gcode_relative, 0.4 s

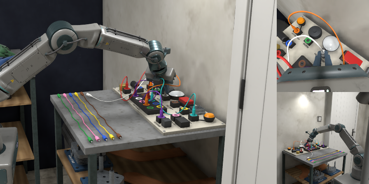R 768 169 58, 33 47 -82, 82 -57 1, 10. Base. Camera 314 -1588 606, 18 94 -29, 98 -19 2

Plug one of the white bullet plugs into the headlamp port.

G91 G1 X-0.6 Y-0.2 Z-16.9 A0.0 B0.0 C0.0 S0.0
